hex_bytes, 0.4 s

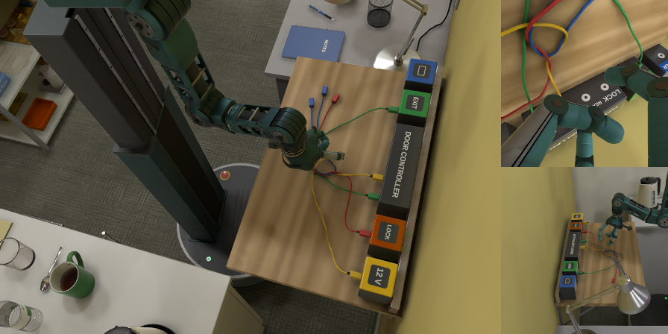R 31 1110 582, 56 76 32, 61 -64 47, 47, tips 0 29 107, 29 17 152, -29 17 152. Base. Camera 1207, -14 89 44, 99 16 0

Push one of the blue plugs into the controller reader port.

BA59DC9D580E9C25F9ACD800800800800800800800800800800800800
